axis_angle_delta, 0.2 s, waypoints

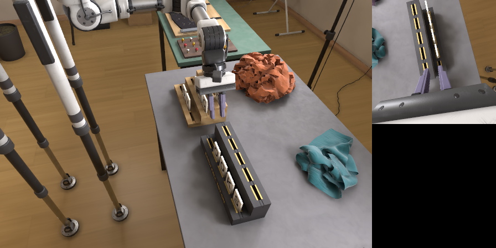R 556 -427 160, -5 -43 -90, -99 11 0, 22. Base. Camera 270 -933 710, 24 65 -72, 94 -34 0

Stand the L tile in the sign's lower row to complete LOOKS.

position: 1.7 5.1 1.5; rotation: 0.59 0.74 -0.32 0.2
base: 0.0 0.0 0.0
